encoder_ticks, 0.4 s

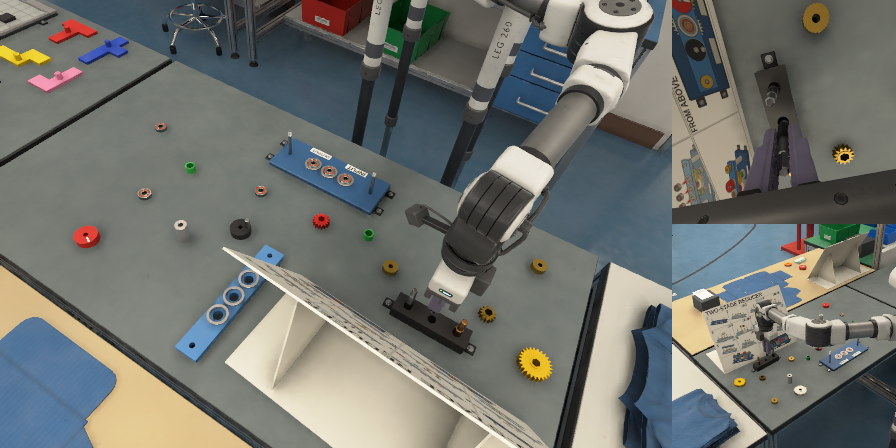R joints -69 95 103 81 83 78 79, 756 290 84, 1 0 -100, -100 0 -1, 11. Torso joints 671. Base. Camera 1132 273 662, -56 -26 -79, -52 85 9
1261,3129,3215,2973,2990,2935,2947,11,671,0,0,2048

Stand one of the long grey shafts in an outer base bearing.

1212,3180,3175,3192,2981,2947,2779,0,671,0,0,2048
